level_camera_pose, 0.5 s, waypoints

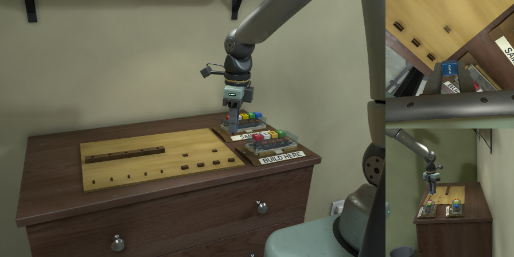R 118 338 840, -1 100 0, 30 0 95, 23. Base. Camera 433, 1 38 92, 100 -2 0
R530584460499600500530500595023 B500500500

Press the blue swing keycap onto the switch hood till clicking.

R564585472500600500475500597000
